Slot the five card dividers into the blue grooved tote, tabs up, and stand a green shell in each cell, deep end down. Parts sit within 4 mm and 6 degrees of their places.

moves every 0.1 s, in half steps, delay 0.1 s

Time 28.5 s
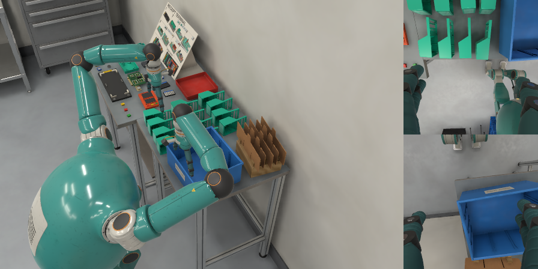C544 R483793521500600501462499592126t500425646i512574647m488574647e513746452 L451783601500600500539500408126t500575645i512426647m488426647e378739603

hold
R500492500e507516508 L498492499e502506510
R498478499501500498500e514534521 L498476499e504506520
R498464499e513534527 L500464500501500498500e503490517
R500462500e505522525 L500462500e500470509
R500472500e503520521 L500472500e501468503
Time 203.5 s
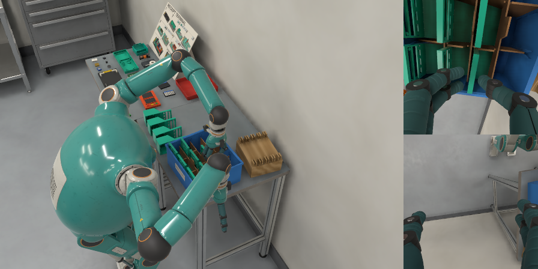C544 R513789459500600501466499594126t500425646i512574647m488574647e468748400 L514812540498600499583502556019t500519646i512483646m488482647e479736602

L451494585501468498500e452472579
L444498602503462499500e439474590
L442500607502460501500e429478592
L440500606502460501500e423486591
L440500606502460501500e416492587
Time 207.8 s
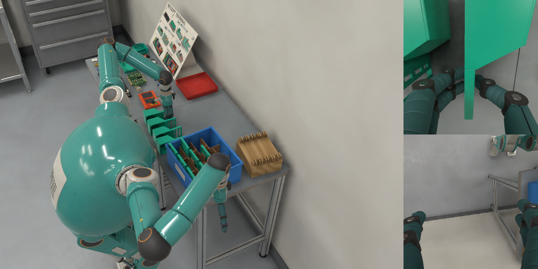C544 R513789459500600501466499594126t500425646i512574647m488574647e468748401 L458846643500600500465500594003t500510646i512489646m488490647e391758661

Li500505500
Lt500497499i500500499m500503499
L500498500i500499500
L500490500
L500480500
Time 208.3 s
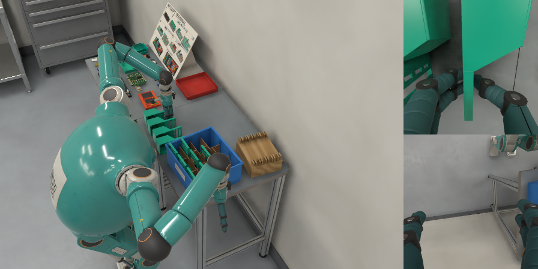C544 R513789459500600501466499594126t500425646i512574647m488574647e468748401 L458846643500600500465500594000t500508646i512492646m488492647e391758661

L500462500i500501499
L500446500i500502499
L499434497502500501500
L496430498
L491430496505500503500
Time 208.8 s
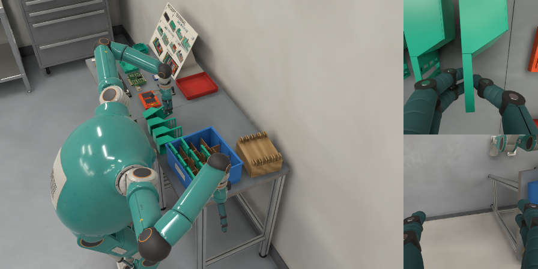C544 R513789459500600501466499594126t500425646i512574647m488574647e468748401 L458834643500600500465500594000t500507646i512491647m488493647e387759660

L486432493511502505500
L482434491513502506500
L481440493513500506500
L485456495509500504500
L492472498505500503500
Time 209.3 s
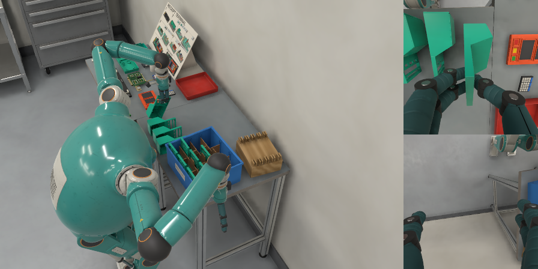C544 R513789459500600501466499594126t500425646i512574647m488574647e468748401 L454816641497600509466490593000t500508646i512491647m488493647e384759659

L498488499
hold
L500500500
hold
L500498500499500502500
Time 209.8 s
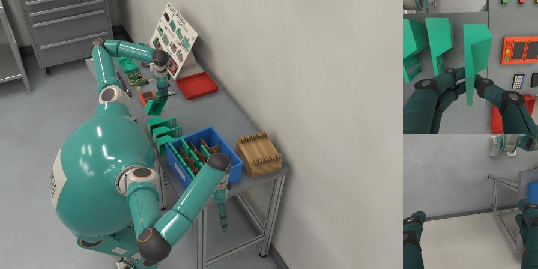C544 R513789459500600501466499594126t500425646i512574647m488574647e468748401 L453812641496599511466488593000t500508646i512491647m488493647e384758659

L503494499498500508500
L504490500495498520500
L505480503487496534500
L507474504481494546500
L510474503483494547500
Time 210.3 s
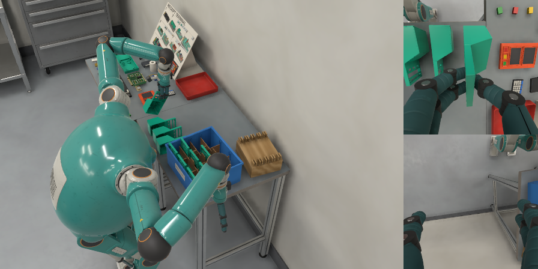C544 R513789459500600501466499594126t500425646i512574647m488574647e468748401 L453810641482598507466487593000t500508646i512491647m488493647e392755661

L508478502486496542500
L504486502490498524500
L500492500497500505500
L496496498508502484500
L495498497514504467500
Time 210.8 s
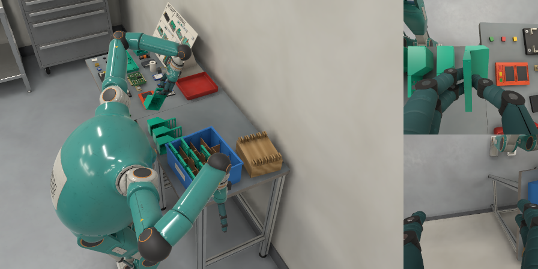C544 R513789459500600501466499594126t500425646i512574647m488574647e468748401 L454805641455589495466488593000t500507646i512491646m488493647e407750661

L492500498516506454500
L492500498518506451500
L492500498514504460500
L496500498509502473500
hold
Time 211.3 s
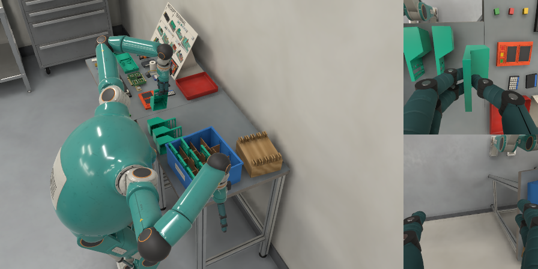C544 R513789459500600501466499594126t500425646i512574647m488574647e468748401 L453805641490599510466488593000t500507646i512492646m488494647e388756660

L500500500502500496500
L500500500
hold
L500498500t500497499m500502499
L501488498499502502500t500494497i500503499m500505498
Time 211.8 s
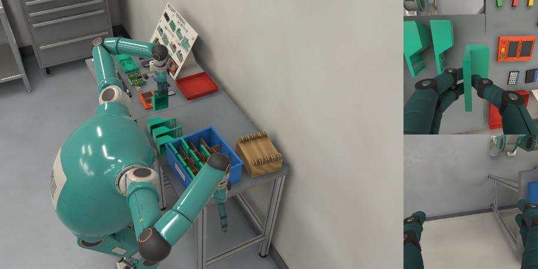C544 R513789459500600501466499594126t500425646i512574647m488574647e468748401 L453805641496599512466488593000t500507646i512492646m488494647e385757659

L505472494497504501500i500504499
L516448481496512498500t500494497i500505498m500505498
L528430467494524499500
L544436444488538501500
L558456424486550502500i500503499
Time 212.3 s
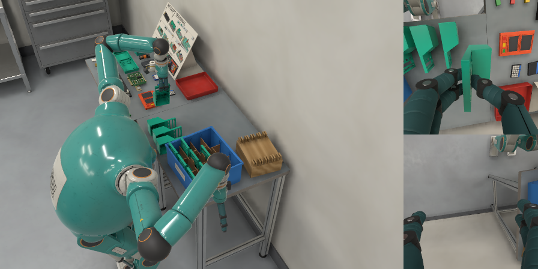C544 R513789459500600501466499594126t500425646i512574647m488574647e468748401 L456795637497600509475490596000t500506645i512493646m488494646e390754660

L568478413483556503500
L574494407480560504500t500494497m500506497e598452489
L574500405482562504500t500493497i500505498e605452479
L574500405483562507500t500492497m500507497e614458470
L577500404482562509500e623470461
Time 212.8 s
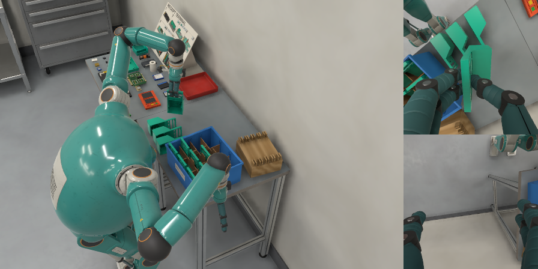C544 R513789459500600501466499594126t500425646i512574647m488574647e468748401 L474788613495600497527504596000t500506645i512492646m488495646e416741658

L577500404484560510500e625478451
L575500404486560511500e627486439
L574500407487560513500e624494428
L566500417489554512500e606496423
L553502430493544510500e583500428
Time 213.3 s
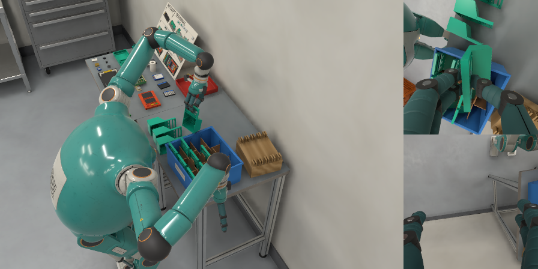C544 R513789459500600501466499594126t500425646i512574647m488574647e468748401 L494789587479597491573521565000t500505646i512493646m488495646e450735643

L535504453495530506500t500494497m500506498e555504449
L520504474496518503500t500495498i500504499m500505498
L510502489
L504504497
Li500504498
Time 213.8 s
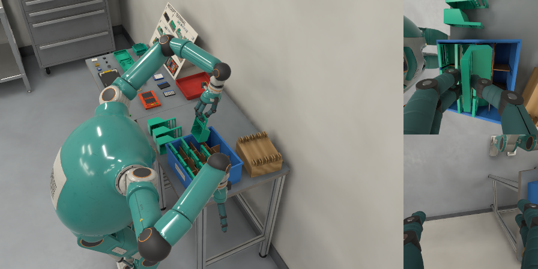C544 R513789459500600501466499594126t500425646i512574647m488574647e468748401 L503789575471596494585528544000t500505646i512492647m488494646e464736630

hold
hold
L497512501503500499500
L497524501504500500500
L499530502
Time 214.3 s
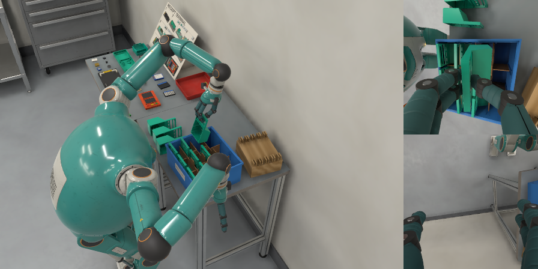C544 R513789459500600501466499594126t500425646i512574647m488574647e468748401 L503791575472596495586528544000t500505646i512493646m488494646e464736631

L500528500
L503520495
L504514491
L503512495
L499514502496500498500
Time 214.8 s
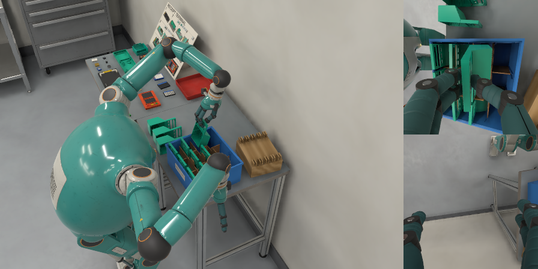C544 R513789459500600501466499594126t500425646i512574647m488574647e468748401 L503797574472596496585527544000t500505646i512493646m488494646e466739630

L496520509494500495500
L494522513492500494500e483508525
L493520514491500496500e483510525
L495516513491500496500e484510523
L502512510e487506516
